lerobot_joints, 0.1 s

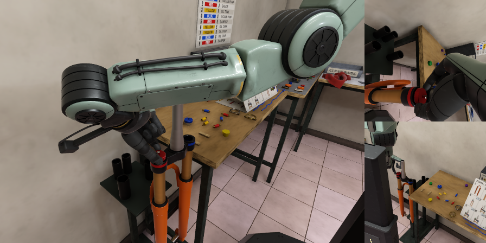R joints -38 31 53 -38 -112 78, 521 205 307, -42 -28 -86, 56 -83 -1, 20, tips 19 30 149, 20 84 150, 8 54 76, -13 51 68. Torso joints 819. Base. Camera 300 551 622, 35 -80 -48, -91 -42 3
{"j1.pos": -38.5, "j2.pos": 31.3, "j3.pos": 53.2, "j4.pos": -37.7, "j5.pos": -111.9, "j6.pos": 78.0, "grip.pos": 17, "thumb_x.pos": 19.1, "thumb_y.pos": 29.8, "thumb_z.pos": 148.8, "index_x.pos": 19.7, "index_y.pos": 84.1, "index_z.pos": 150.3, "middle_x.pos": 8.2, "middle_y.pos": 53.7, "middle_z.pos": 76.0, "ring_x.pos": -13.4, "ring_y.pos": 51.3, "ring_z.pos": 67.6, "t1.pos": 819.2, "forward.pos": 0.0, "left.pos": 0.0, "turn_left.pos": 0.0}

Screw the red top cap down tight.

{"j1.pos": -41.6, "j2.pos": 23.2, "j3.pos": 66.5, "j4.pos": -43.8, "j5.pos": -105.6, "j6.pos": 62.1, "grip.pos": 19, "thumb_x.pos": 19.1, "thumb_y.pos": 27.8, "thumb_z.pos": 148.8, "index_x.pos": 19.7, "index_y.pos": 86.2, "index_z.pos": 150.3, "middle_x.pos": 8.3, "middle_y.pos": 53.4, "middle_z.pos": 76.2, "ring_x.pos": -13.4, "ring_y.pos": 50.7, "ring_z.pos": 67.8, "t1.pos": 819.1, "forward.pos": 0.0, "left.pos": 0.0, "turn_left.pos": 0.0}
